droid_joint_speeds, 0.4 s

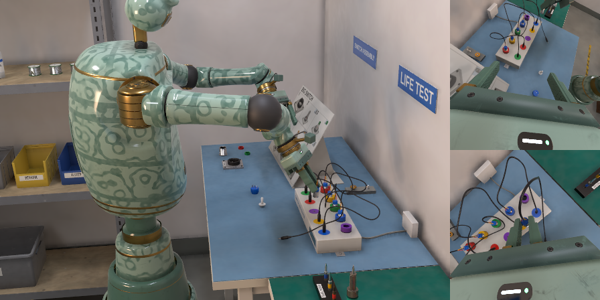R joints 95 21 -115 101 82 -97 150, 524 -131 171, 49 -28 -82, -49 -87 0, 15. L joints 44 61 -41 101 129 -74 -35, 481 238 247, 19 -75 -64, -97 -25 0, 100. Torso joints 379. Base. Camera 182 -1699 898, 5 93 -35, 100 -7 -4

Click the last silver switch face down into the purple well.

[-0.33, -0.01, -0.01, -0.72, -0.62, 0.60, -0.62, 1.00, 0.00, 0.00, 0.00, 0.00, 0.00, 0.00, 0.00, 0.09, 0.000, 0.000, 0.000, 0.000]
